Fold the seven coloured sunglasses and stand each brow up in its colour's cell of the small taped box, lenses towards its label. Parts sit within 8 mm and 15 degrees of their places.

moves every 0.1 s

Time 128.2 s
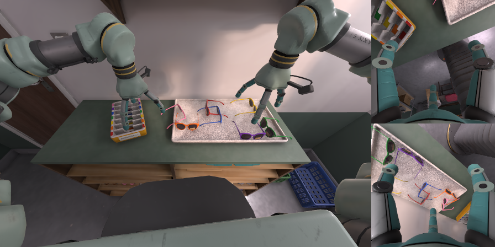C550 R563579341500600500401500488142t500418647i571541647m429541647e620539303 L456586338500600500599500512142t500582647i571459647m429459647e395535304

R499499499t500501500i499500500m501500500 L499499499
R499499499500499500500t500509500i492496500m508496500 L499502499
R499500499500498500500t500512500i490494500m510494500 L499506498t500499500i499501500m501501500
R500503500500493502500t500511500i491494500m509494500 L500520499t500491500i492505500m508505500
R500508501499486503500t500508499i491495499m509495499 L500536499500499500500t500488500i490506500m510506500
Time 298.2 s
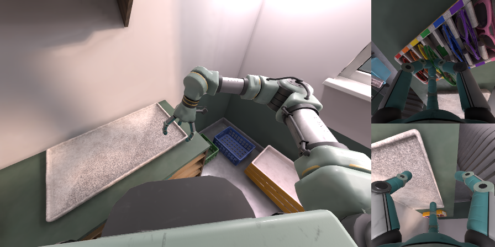C550 R490613337469594486491483402096t500444647i548528647m451528647e578562332 L291620240509599490423513563002t500510646i505494645m494494644e356561245

hold
hold
R501503499e498505501 L503502499e500505500
R502511499e498513500 L503510499e500513500
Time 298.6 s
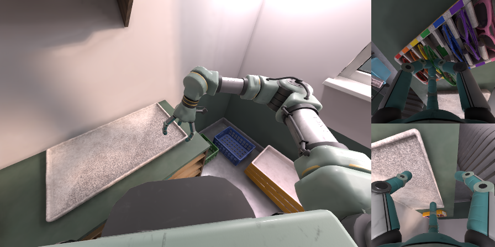C550 R490613337469594486491483402096t500444647i548528647m451528647e578562332 L291621240509599490423513563002t500510646i505494645m494494644e356561245

R502522499e498523500 L503520499e500522499
R502529499e498529500 L503528499e500528498
R501530499e498529500 L503529499e499529498
R501527499e498527501 L503527499e500528498
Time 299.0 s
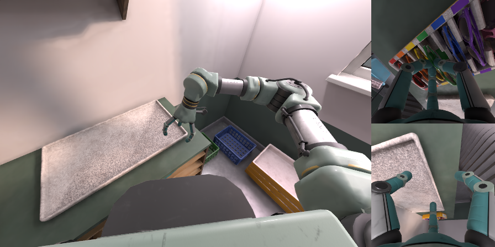C550 R490615337469594486491483402096t500444647i548528647m451528647e578563332 L291622240509599490423513563002t500510646i505494644m494494644e356562245

R501521499e498524501 L503520499e500524500
Re498516501 L503511498e500516501
L503503499
R501499499
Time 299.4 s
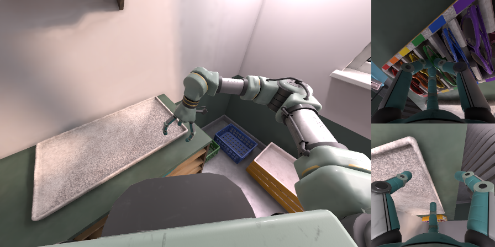C550 R490614337469594486491483402096t500444647i548528647m451528647e578562332 L291621240509599490423513563002t500510646i505494644m494494644e356561245

hold
hold
hold
hold
Lt500493497i493506496m507505496
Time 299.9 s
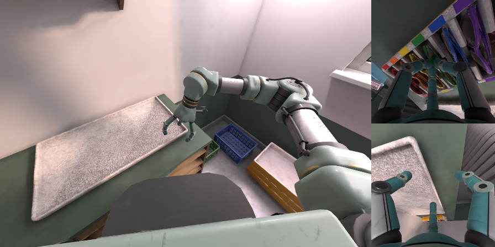C550 R490614337469594486491483402096t500444647i548528647m451528647e578562332 L291621240509599490423513563002t500510646i505494644m494494644e356561245

Lt500499500i499500500m501500500
Lt500502500i501499500m499499500
Lt500503500i502499500m498499500
Lt500504499i503499499m497499499
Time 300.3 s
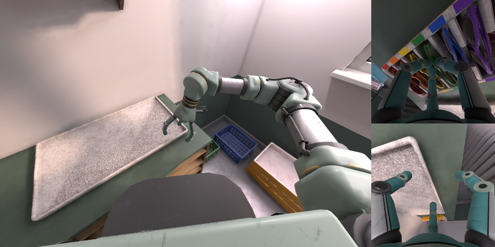C550 R490614337469594486491483402096t500444647i548528647m451528647e578562332 L291621240509599490423513563007t500513646i507493645m492493645e356561245

Lt500506500i506498500m495498500
Lt500506500i507498501m494498501
Li507498502m494498502
hold
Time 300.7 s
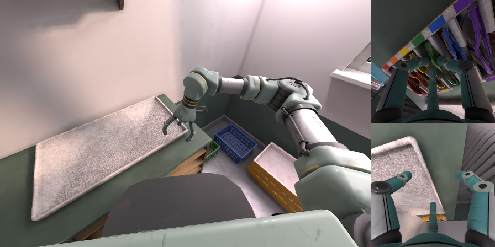C550 R490614337469594486491483402096t500444647i548528647m451528647e578562332 L291621240509599490423513563019t500518646i514491646m486491646e356561245

Li503499501m497500501
Lt500501501
Lt500501501
Li501500500
Lt500502501
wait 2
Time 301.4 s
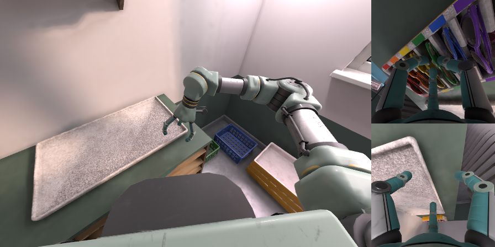C550 R490614337469594486491483402096t500444647i548528647m451528647e578562332 L291621240509599490423513563022t500519647i516490647m484491646e356561245

hold
hold
L503499499
Lm499499500
Lt500502500
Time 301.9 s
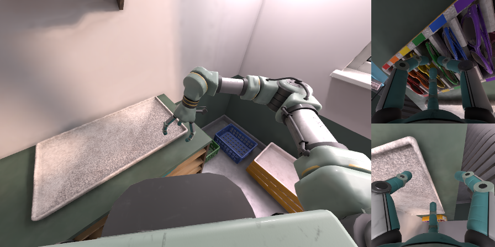C550 R490614337469594486491483402096t500444647i548528647m451528647e578562332 L291621240509599490423513563022t500519647i516490646m484491646e356561246

hold
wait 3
R501495499 L503495499
R501488499e498490501 L503488499e499489497
R501479499e498480501 L503479499t500500501e499480497
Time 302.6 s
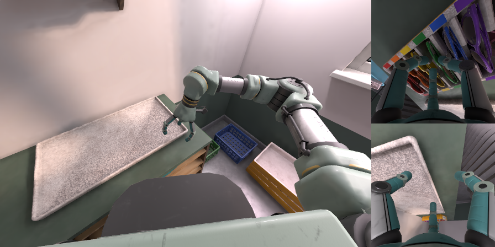C550 R490613337469594486491482402096t500444647i548528647m451528647e578562332 L291620240509599490423513563024t500521647i516490646m483490646e356561246

R501470499e498471501 L503469499t500499500e499471497
R502464499e498467501 L503463499e500467499
R502463499e498466501 L503462498e500466500
R501464499e498467501 L503463499e500467500
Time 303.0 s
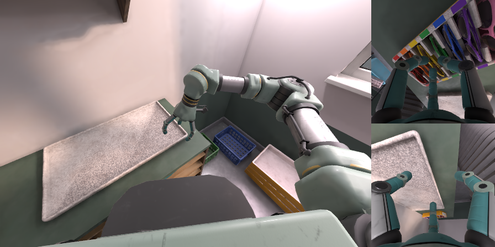C550 R490612337469594486491483402096t500444647i548528647m451528647e578561332 L291619240509599490423513563023t500520647i516490646m483490646e356560245

R501467499e498469501 L503466499e500468500
R501468499e497470501 L503467499e500469499
R501469499e498470501 L503468499e500469499
R501470499e498470501 L503469499e500470498
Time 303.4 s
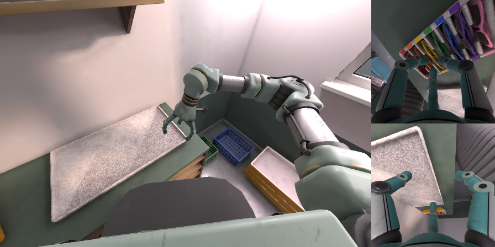C550 R490612337469594486491483402096t500444647i548528647m451528647e578561332 L291619240509599490423513563023t500520647i516490646m483490646e356560246

R501473499e498472500 L503472499e500472498
R501478499e498476500 L503477499e500476497
R502486499 L503485498
hold
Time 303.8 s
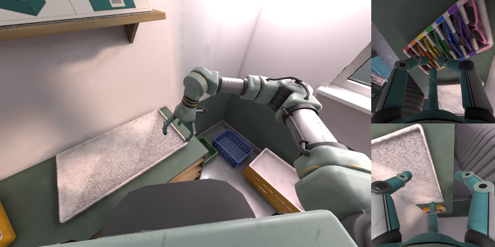C550 R490614337469594486491483402096t500444647i548528647m451528647e578563332 L291621240509599490423513563023t500520647i516490646m483490646e356562245

hold
L503498499
hold
hold
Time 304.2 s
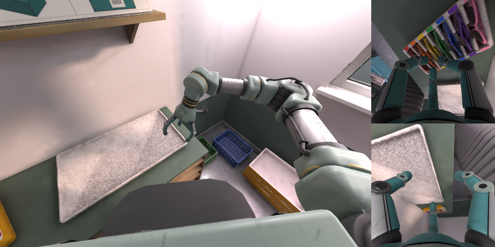C550 R490614337469594486491483402096t500444647i548528647m451528647e578562332 L291621240509599490423513563023t500520647i516490646m483490646e356561245

R501498498
Lt500506500i506497500m495497500
Lt500514500i513493500m487493500
Lt500515500i514492500m487492500
hold
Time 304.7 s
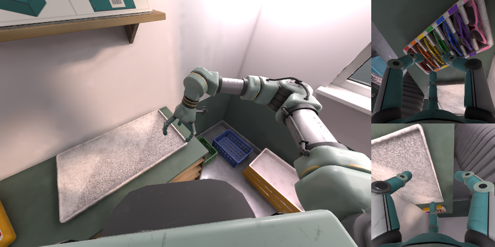C550 R490614337469594486491483402096t500444647i548528647m451528647e578562332 L291621240509599490423513563049t500533647i528484646m473484646e356561245

Li505497500m495497500
hold
hold
hold
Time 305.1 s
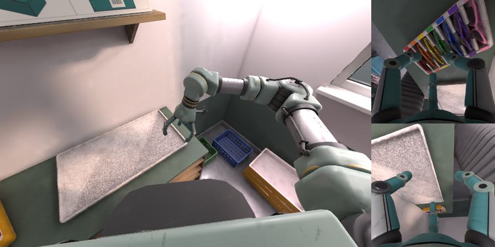C550 R490614337469594486491483402096t500444647i548528647m451528647e578562332 L291621240509599490423513563055t500536647i531482647m469482646e356561245

hold
hold
hold
hold
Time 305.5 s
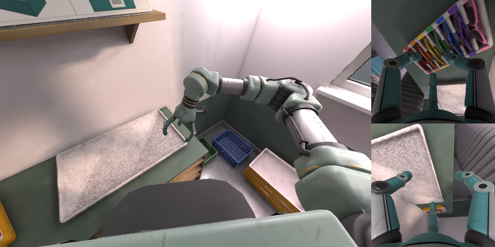C550 R490614337469594486491483402096t500444647i548528647m451528647e578562332 L291621240509599490423513563055t500536647i531482647m469482646e356561245

done
